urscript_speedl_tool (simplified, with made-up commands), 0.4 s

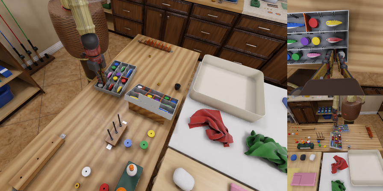R -237 656 590, 0 100 0, -35 0 -94, 11. Base. Camera 707, 4 81 59, 100 -5 0

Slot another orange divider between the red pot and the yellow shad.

speedl(in_tool([0.001, 0.000, -0.001, 0.00, 0.00, 0.00]), a=5)
rq_move(230)
set_base([0.000, 0.000, 0.000])
